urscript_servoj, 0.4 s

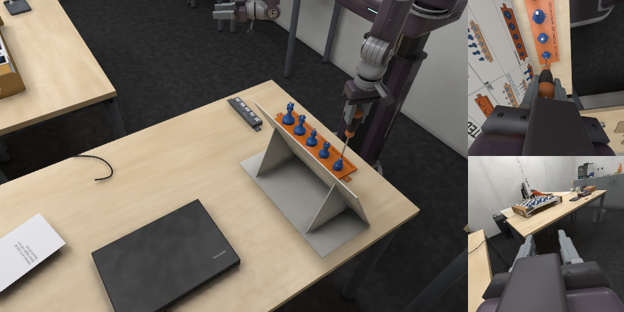R joints 36 55 60 80 1 -100 0, 417 -456 254, 79 -60 -9, -61 -80 0, 50. L joints 17 32 35 99 0 13 -128, 386 287 238, -1 0 -100, -93 37 1, 29. Torso joints 871. Base. Camera 1100 761 942, -36 -56 -75, -85 53 0
servoj([0.6368, 0.9612, 1.0484, 1.3949, 0.0132, -1.7430, 0.0057]) # right
rq_move(120) # right
servoj([0.2948, 0.5569, 0.6187, 1.7346, -0.0068, 0.2354, -2.2356]) # left
rq_move(176) # left
set_torso([0.871])
set_base([0.000, 0.000, 0.0000])

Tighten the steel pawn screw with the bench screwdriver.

servoj([0.6372, 0.9623, 1.0483, 1.3940, 0.0128, -1.7428, 0.0056]) # right
servoj([0.2949, 0.5595, 0.6150, 1.7307, 0.0011, 0.2479, -1.2948]) # left
rq_move(183) # left
